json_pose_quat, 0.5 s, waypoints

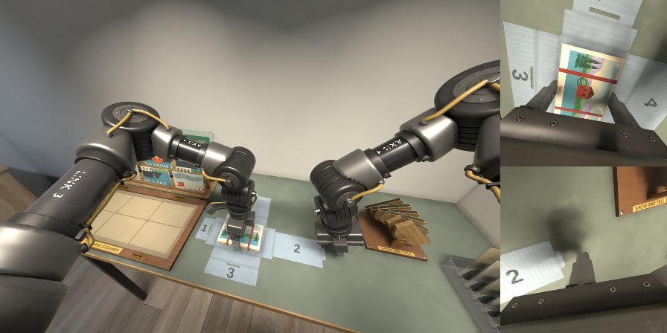R 405 -234 38, -4 -34 -94, -11 -93 34, 0. L 441 73 21, 0 0 -100, 99 -12 0, 89. Base. Camera 136 9 549, 79 8 -61, 11 -99 0
{"right": {"position": [0.405, -0.234, 0.038], "rotation": [0.174, 0.983, -0.057, -0.010], "gripper": 0.000}, "left": {"position": [0.441, 0.073, 0.021], "rotation": [0.001, -0.749, -0.663, 0.001], "gripper": 0.089}, "base": [0.000, 0.000, 0.000]}

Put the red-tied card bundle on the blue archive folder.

{"right": {"position": [0.409, -0.239, 0.033], "rotation": [0.174, 0.983, -0.061, -0.011]}, "left": {"position": [0.442, 0.071, 0.014], "rotation": [0.001, -0.750, -0.661, 0.001], "gripper": 0.104}}
